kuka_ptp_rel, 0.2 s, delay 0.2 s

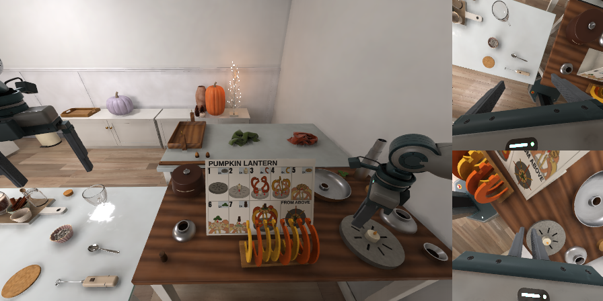R joints 113 70 -114 125 -85 84 1, 465 -385 171, 0 0 -100, 79 -61 0, 19. L joints 136 78 -108 117 111 -110 70, 419 472 352, 0 0 -100, 48 -88 0, 128. Torso joints 742. Base. Camera 142 7 636, 82 6 -56, 8 -100 0

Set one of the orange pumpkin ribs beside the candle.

R: PTP_REL {A1 1.42, A2 -5.63, A3 0.38, A4 2.97, A5 2.13, A6 -1.99, A7 21.73}
L: PTP_REL {A1 0.04, A2 -0.03, A3 0.03, A4 -0.07, A5 0.04, A6 -0.06, A7 -0.02}
